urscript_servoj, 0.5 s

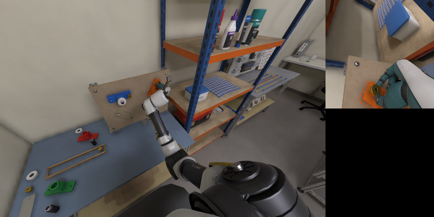R joints 29 3 94 -35 -60 147, 641 -348 1177, 100 -1 -1, -1 -87 -50, 5, tips 7 33 124, 16 61 125, 6 44 70, -10 41 63, -22 40 56. Torso joints 434. Base. Head -30 42. Camera 67 -46 1544, 64 -37 -67, -50 -87 0
servoj([0.4980, 0.0461, 1.6440, -0.6151, -1.0445, 2.5677])
rq_move(242)
set_thumb([0.007, 0.033, 0.124])
set_index([0.016, 0.061, 0.125])
set_middle([0.006, 0.044, 0.070])
set_ring([-0.010, 0.041, 0.063])
set_little([-0.022, 0.040, 0.056])
set_torso([0.434])
set_base([0.000, 0.000, 0.0000])
set_head([-0.5212, 0.7322])

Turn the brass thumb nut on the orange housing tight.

servoj([0.4993, 0.0487, 1.6513, -0.6104, -1.0473, 2.5669])
rq_move(213)
set_thumb([0.015, 0.026, 0.124])
set_index([0.015, 0.069, 0.125])
set_ring([-0.010, 0.041, 0.062])
set_little([-0.022, 0.040, 0.057])
set_base([0.000, 0.000, 0.0001])
